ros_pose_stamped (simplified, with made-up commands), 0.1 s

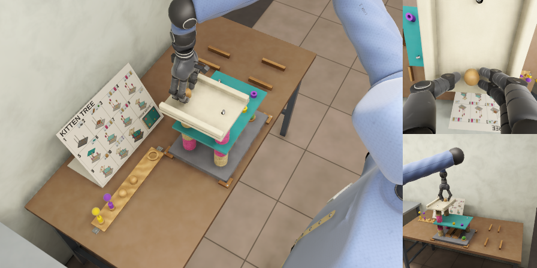R 779 -207 375, -1 0 -100, -18 98 0, 38, tips 0 -31 177, 15 29 178, -15 29 178. Base. Camera 112 474 1501, 37 -42 -83, -76 -65 -1
pose: {position: {x: 0.7793, y: -0.2065, z: 0.3753}, orientation: {x: 0.093, y: -0.996, z: -0.001, w: 0.004}}
gripper: {position: 0.0376}
thumb: {thumb_x: 0.0000, thumb_y: -0.0310, thumb_z: 0.1768}
index: {index_x: 0.0152, index_y: 0.0289, index_z: 0.1780}
middle: {middle_x: -0.0152, middle_y: 0.0293, middle_z: 0.1784}
base: {forward: 0.0000, left: 0.0000, turn_left: 0.000}

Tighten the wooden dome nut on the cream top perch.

pose: {position: {x: 0.7813, y: -0.2059, z: 0.3758}, orientation: {x: 0.289, y: -0.957, z: -0.001, w: 0.004}}
gripper: {position: 0.0375}
thumb: {thumb_x: 0.0000, thumb_y: -0.0302, thumb_z: 0.1771}
index: {index_x: 0.0152, index_y: 0.0293, index_z: 0.1781}
middle: {middle_x: -0.0152, middle_y: 0.0292, middle_z: 0.1784}
